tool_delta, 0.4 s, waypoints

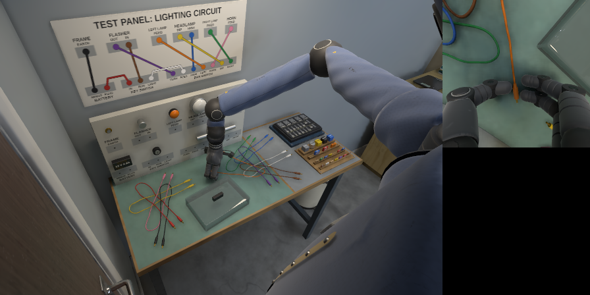R -7 910 808, -1 100 0, -30 0 -95, 15, tips 0 -19 158, 15 18 160, -15 18 160. Base. Camera 912, 2 68 74, 100 -3 0

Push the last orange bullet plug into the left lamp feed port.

R500500505500500500495t500504501i500496501m500496501 B500500500
